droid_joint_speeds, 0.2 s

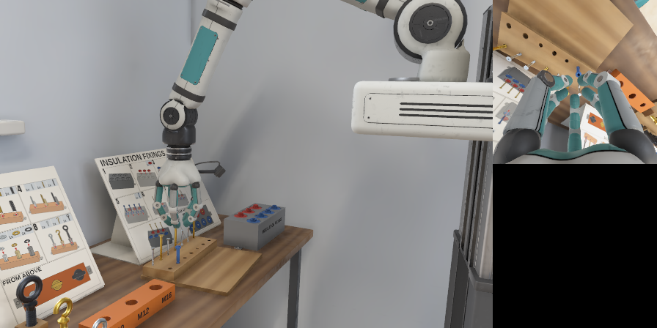R joints 0 55 100 -1 25 -68, 578 2 140, 0 -1 -100, 36 93 -1, 25, tips 0 -20 146, 20 -6 147, 12 17 147, -12 16 147, -19 -6 147. Torso joints 864. Base. Camera 99 858 432, 34 -93 -15, -94 -35 3

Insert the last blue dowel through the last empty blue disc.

[-0.09, 0.02, -0.07, 0.00, 0.04, 0.08, 0.84, 0.000, 0.000, 0.000, 0.000, 0.000, 0.000, 0.000, 0.000, 0.000, 0.000, 0.000, 0.000, 0.000, 0.000, 0.000, 0.000, 0.000, 0.000, 0.00]
